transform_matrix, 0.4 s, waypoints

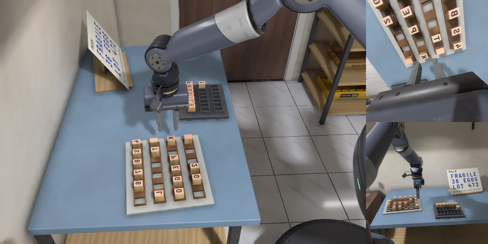R 650 1 71, -1 0 -100, 93 38 -1, 31. Camera 406 643 698, 22 -71 -67, -96 -29 -1
matrix: -0.377 0.926 -0.010 0.650 0.926 0.377 -0.003 0.001 0.001 -0.011 -1.000 0.071; gripper: 0.031

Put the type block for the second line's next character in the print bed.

matrix: -0.408 0.913 -0.009 0.667 0.913 0.408 0.000 0.155 0.004 -0.008 -1.000 0.065
